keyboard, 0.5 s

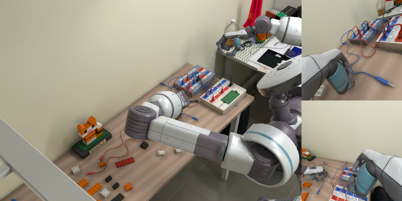R 386 1287 1745, -38 82 -43, -75 0 66, 6, tips 24 39 133, 26 78 135, 8 54 93. L 129 1551 1548, 7 100 3, 30 0 -95, 0, tips 24 -49 134, 28 -65 136, 8 -56 78. Camera 1560, -1 68 73, 100 1 0

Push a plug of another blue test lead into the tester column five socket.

R> x1 L> z9 thumb -1 21 5 index -3 -21 3 middle 0 2 9
